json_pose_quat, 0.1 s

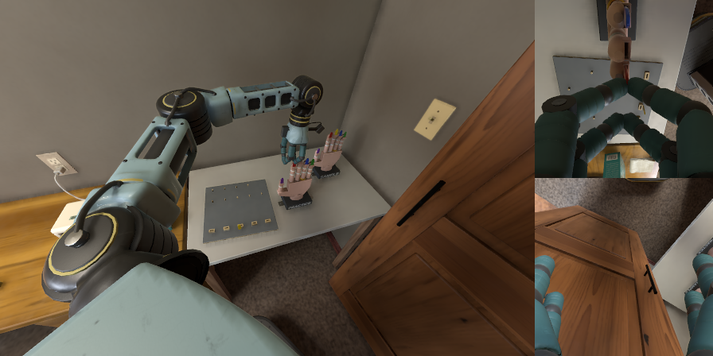R 397 -189 605, 0 0 -100, 0 100 0, 112, tips 19 -66 131, 19 66 131, -19 66 131, -19 -66 131. L 534 291 255, -13 4 -99, -58 -82 4, 0, tips 19 9 130, 19 -4 129, -19 -5 131, -19 5 131. Base. Head 39 46. Camera 116 51 650, 54 44 -71, 63 -78 0
{"right": {"position": [0.397, -0.189, 0.605], "rotation": [0.001, 0.000, -1.000, 0.000], "gripper": 0.112, "thumb": [0.019, -0.066, 0.131], "index": [0.019, 0.066, 0.131], "middle": [-0.019, 0.066, 0.131], "ring": [-0.019, -0.066, 0.131]}, "left": {"position": [0.534, 0.291, 0.255], "rotation": [0.001, 0.951, -0.303, -0.068], "gripper": 0.000, "thumb": [0.019, 0.009, 0.130], "index": [0.019, -0.004, 0.129], "middle": [-0.019, -0.005, 0.131], "ring": [-0.019, 0.005, 0.131]}, "base": [0.000, 0.000, 0.000], "head": [0.682, 0.794]}

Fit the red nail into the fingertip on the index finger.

{"right": {"rotation": [0.000, 0.000, -1.000, -0.001]}, "left": {"position": [0.535, 0.292, 0.246], "thumb": [0.019, -0.004, 0.123], "index": [0.019, 0.016, 0.118], "middle": [-0.019, 0.019, 0.116], "ring": [-0.019, -0.020, 0.116]}, "head": [0.679, 0.794]}
